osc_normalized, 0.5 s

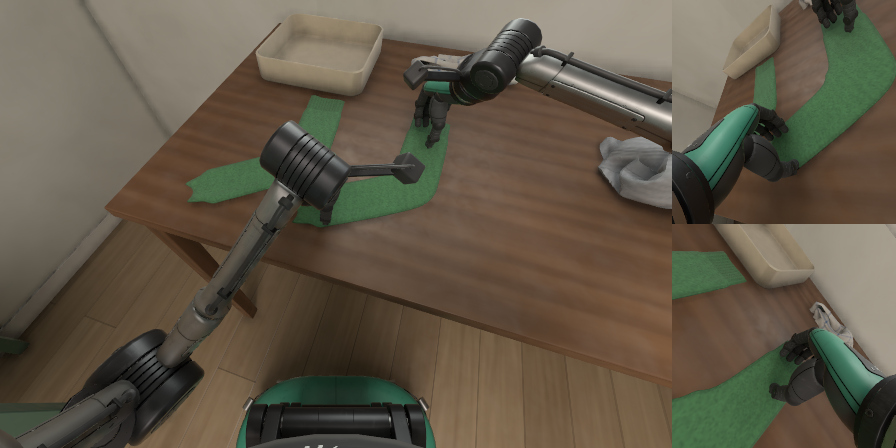R 631 -182 826, 1 0 -100, 99 10 1, 46, tips 15 16 124, 21 78 125, 4 77 126, -12 79 122, -28 80 109. L 454 18 822, 0 1 -100, -100 -4 0, 47, tips 15 -16 124, 21 -77 125, 4 -78 125, -12 -78 122, -27 -81 109. Base. Head 0 45. Camera 173 0 1197, 54 0 -84, 0 -100 0

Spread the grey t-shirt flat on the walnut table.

[0.004, -0.002, -0.053, 0.000, 0.000, 0.000, 0.03, 0.000, 0.000, 0.000, 0.000, 0.000, 0.000, 0.000, 0.000, 0.000, 0.000, 0.000, 0.000, 0.000, 0.000, 0.000, -0.001, 0.001, -0.052, 0.000, 0.000, 0.000, 0.02, 0.000, 0.000, 0.000, 0.000, 0.000, 0.000, 0.000, 0.000, 0.000, 0.000, 0.000, 0.000, 0.000, 0.000, 0.000, 0.000, 0.000, 0.000, 0.000, 0.000]
